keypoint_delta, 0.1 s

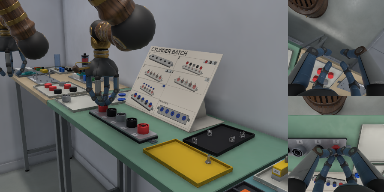R -165 313 1080, 1 100 0, 15 0 99, 15, tips 0 -16 178, 16 0 178, 0 18 178, -17 0 178. L -667 248 1358, 0 100 0, -93 0 -36, 47, tips 0 33 179, 33 0 179, 0 -34 179, -34 0 179. Base. Camera 371, 0 26 97, 100 -1 0

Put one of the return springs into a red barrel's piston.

R500500500499501495501501505t500497500i502500500m500502500r497500500 L500500500496500498504500502t500500500i500500500m500500500r500500500 B500500500
